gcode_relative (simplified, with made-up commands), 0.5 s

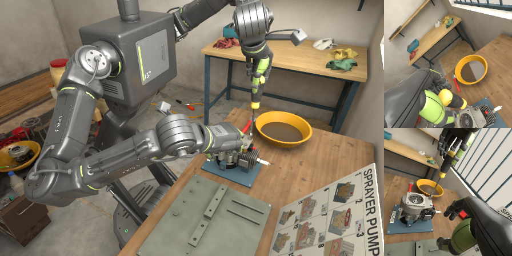R 434 -183 1041, -2 34 -94, 49 82 29, 46, tips 15 16 124, 24 77 126, 6 77 125, -10 40 66, -21 39 59. L 457 12 1150, -1 1 -100, -1 -100 -1, 46, tips 15 -16 125, 21 -77 126, 4 -77 125, -12 -78 122, -28 -80 110. Base. Camera 604 -639 1476, -40 70 -60, 87 48 -2

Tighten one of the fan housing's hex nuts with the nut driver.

T1 G91 G1 X0.0 Y0.0 Z0.0 A0.0 B0.0 C0.0 S46.6
T2 G91 G1 X0.4 Y0.1 Z-0.2 A0.0 B0.0 C0.0 S24.6
T2 M100 (thumb) 0.3 -10.6 0.0
T2 M100 (index) 0.0 14.0 0.0
T2 M100 (middle) 0.1 10.0 0.0
T2 M100 (ring) 0.0 9.9 0.1
T2 M100 (little) -0.1 7.1 0.0
